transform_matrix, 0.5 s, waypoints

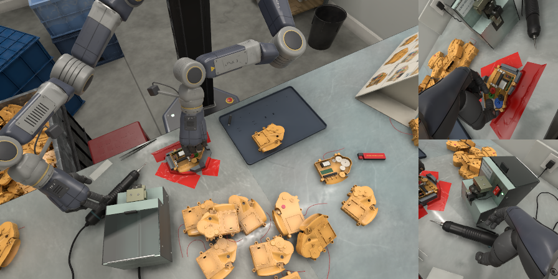R 562 -435 82, -23 20 -95, 85 51 -10, 60, tips 15 10 124, 23 84 125, 6 85 125, -10 40 66, -21 39 60. L 483 -147 51, -11 8 -99, -93 34 13, 4, tips 18 -33 106, 18 -61 108, 7 -43 74, -10 -40 66, -22 -39 59. Base. Camera 883 -178 738, -50 11 -86, 28 96 -4
right matrix: -0.464 0.854 -0.234 0.562 0.837 0.510 0.200 -0.435 0.290 -0.103 -0.951 0.082; gripper: 0.060; thumb: 0.015 0.010 0.124; index: 0.023 0.084 0.125; middle: 0.006 0.085 0.125; ring: -0.010 0.040 0.066; little: -0.021 0.039 0.060
left matrix: -0.343 -0.933 -0.109 0.483 -0.939 0.336 0.078 -0.147 -0.036 0.129 -0.991 0.051; gripper: 0.004; thumb: 0.018 -0.033 0.106; index: 0.018 -0.061 0.108; middle: 0.007 -0.043 0.074; ring: -0.010 -0.040 0.066; little: -0.022 -0.039 0.059
base: 0.000 0.000 0.000

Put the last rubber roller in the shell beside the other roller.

right matrix: -0.464 0.854 -0.235 0.562 0.837 0.510 0.199 -0.435 0.290 -0.104 -0.951 0.082; index: 0.024 0.085 0.125; little: -0.021 0.040 0.059
left matrix: -0.796 -0.605 -0.011 0.458 -0.605 0.795 0.048 -0.100 -0.020 0.044 -0.999 0.050; thumb: 0.017 -0.032 0.106
